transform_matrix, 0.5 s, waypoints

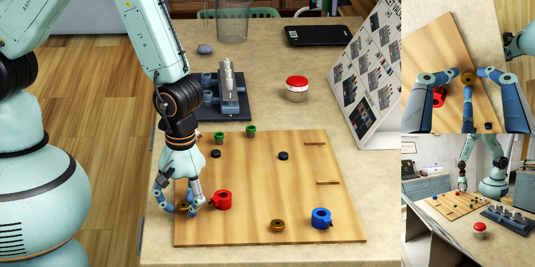R -174 -379 885, 0 -1 -100, 80 60 -1, 40, tips 0 -28 147, 24 14 147, -24 14 146. Base. Camera -1285 -414 1697, 87 0 -50, -1 -100 -2
matrix: -0.600 0.800 -0.001 -0.174 0.800 0.600 -0.010 -0.379 -0.008 -0.007 -1.000 0.885; gripper: 0.040; thumb: 0.000 -0.028 0.147; index: 0.024 0.014 0.147; middle: -0.024 0.014 0.146
base: 0.000 0.000 0.000

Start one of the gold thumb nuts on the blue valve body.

gripper: 0.012; thumb: 0.000 -0.019 0.147; index: 0.017 0.009 0.147; middle: -0.017 0.010 0.147
